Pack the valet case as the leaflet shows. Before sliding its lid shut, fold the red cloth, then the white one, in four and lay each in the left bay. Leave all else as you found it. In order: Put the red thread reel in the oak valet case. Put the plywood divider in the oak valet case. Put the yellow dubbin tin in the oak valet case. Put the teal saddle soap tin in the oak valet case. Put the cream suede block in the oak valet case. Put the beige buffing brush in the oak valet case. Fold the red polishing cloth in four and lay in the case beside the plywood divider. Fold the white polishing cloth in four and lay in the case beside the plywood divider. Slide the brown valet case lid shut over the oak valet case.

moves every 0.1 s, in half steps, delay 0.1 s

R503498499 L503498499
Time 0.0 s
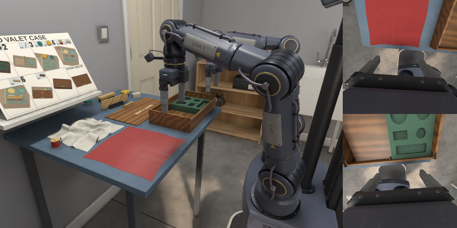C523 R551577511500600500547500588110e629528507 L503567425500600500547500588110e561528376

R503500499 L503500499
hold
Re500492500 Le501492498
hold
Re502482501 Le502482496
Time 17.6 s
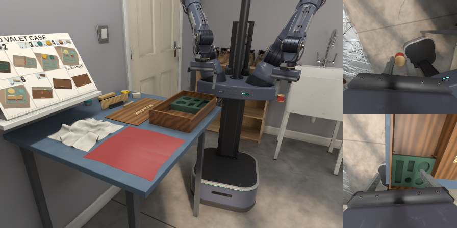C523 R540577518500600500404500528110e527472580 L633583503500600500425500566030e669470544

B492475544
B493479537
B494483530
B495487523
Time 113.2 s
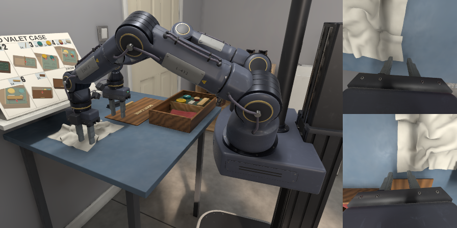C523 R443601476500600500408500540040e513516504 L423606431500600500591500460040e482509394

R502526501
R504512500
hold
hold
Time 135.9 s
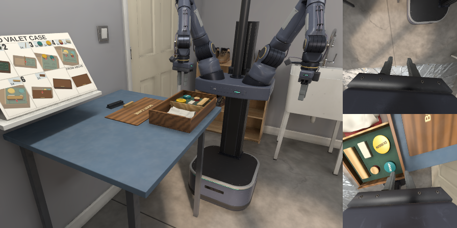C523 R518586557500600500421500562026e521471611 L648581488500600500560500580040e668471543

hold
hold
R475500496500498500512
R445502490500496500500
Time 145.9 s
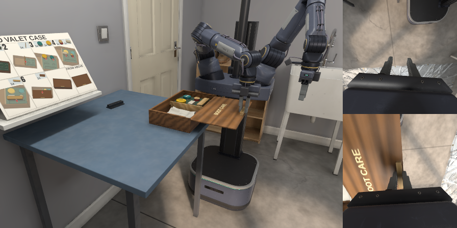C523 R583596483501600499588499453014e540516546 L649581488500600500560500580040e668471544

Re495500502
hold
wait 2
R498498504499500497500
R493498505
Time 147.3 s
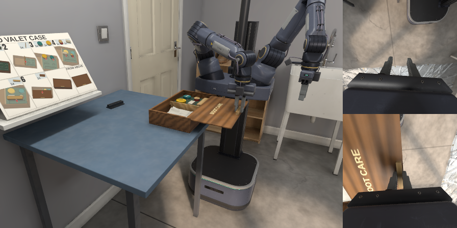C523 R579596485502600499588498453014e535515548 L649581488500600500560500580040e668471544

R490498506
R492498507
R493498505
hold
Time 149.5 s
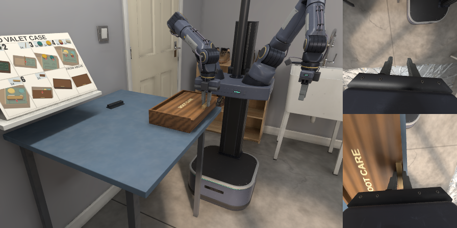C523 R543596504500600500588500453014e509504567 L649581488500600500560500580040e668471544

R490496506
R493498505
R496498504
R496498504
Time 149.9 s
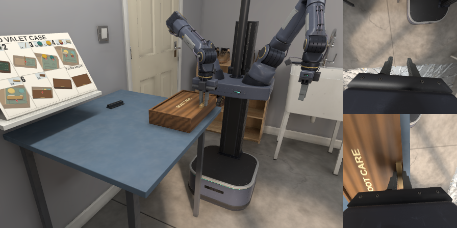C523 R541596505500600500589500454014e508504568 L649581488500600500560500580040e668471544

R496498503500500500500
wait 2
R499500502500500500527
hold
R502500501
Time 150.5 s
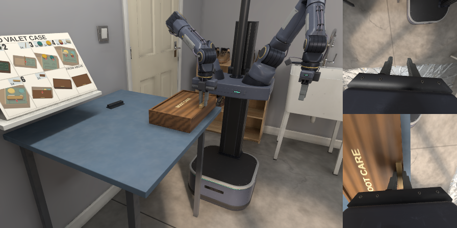C523 R541596505500600500588500453014e508504568 L649581488500600500560500580040e668471544

R502498501
R501482503
R500464504
R501444512e496480522
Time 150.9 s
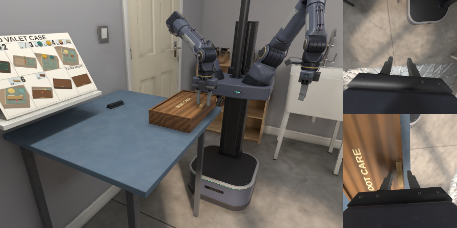C523 R541593505500600500588500453041e508502569 L649581488500600500560500580040e668471544

R503432521500500500520
R504426542
R507432557
R507448553
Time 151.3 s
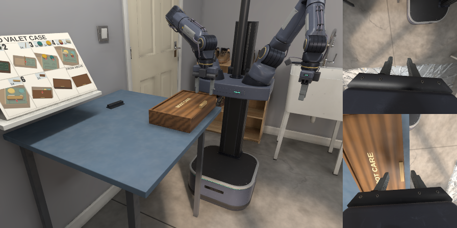C523 R542580511500600499588500453061e508497575 L649581488500600500560500580040e668471544

R504466536
R503480521
R501490512
hold
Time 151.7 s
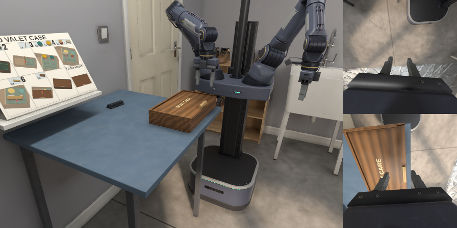C523 R543574517500600500588500453061e508490583 L649581488500600500560500580040e668471544

hold
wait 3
R498500504
hold
hold
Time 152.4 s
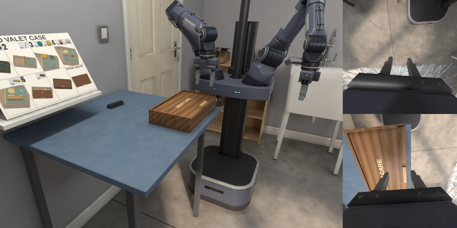C523 R542574517500600500588500453061e508490583 L649581488500600500560500580040e668471544

hold
hold
hold
hold
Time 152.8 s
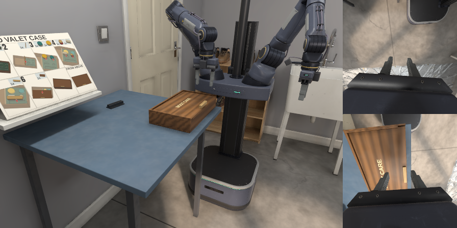C523 R542574517500600500588500453061e508490583 L649581488500600500560500580040e668471544

hold
hold
hold
hold
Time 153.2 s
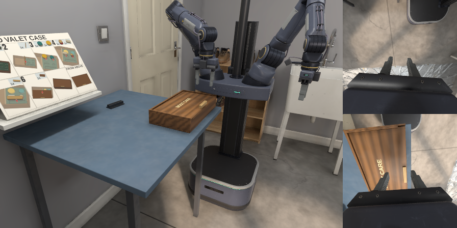C523 R542574517500600500588500453061e508490583 L649581488500600500560500580040e668471544

done
